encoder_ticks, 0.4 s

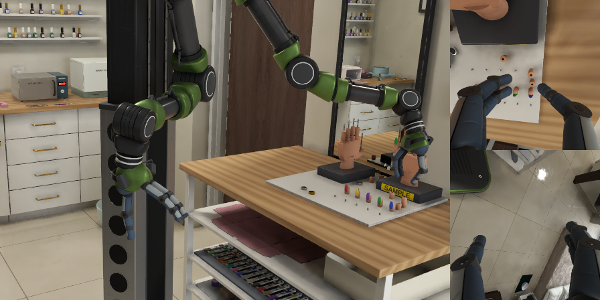R joints 86 -36 125 -10 -90 -86, 143 -371 141, 50 0 -87, 87 0 50, 126, tips 0 -75 146, 12 74 147, -12 74 147. L joints 20 29 54 30 -66 115, 630 385 114, -11 7 -99, 80 -59 -13, 41, tips 0 29 145, 12 -29 146, -12 -28 147. Torso joints 816. Base. Camera 708 -1375 637, -36 89 -27, 92 38 4
3032,1638,3473,1936,1026,1066,126,0,-75,146,12,74,147,-12,74,147,2278,2376,2660,2386,1292,3358,41,0,29,145,12,-29,146,-12,-28,147,816,0,0,2048

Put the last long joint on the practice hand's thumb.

3032,1638,3473,1936,1026,1066,126,0,-75,146,12,74,147,-12,74,147,2267,2388,2628,2391,1319,3356,41,0,29,145,12,-29,146,-12,-28,147,816,0,0,2048
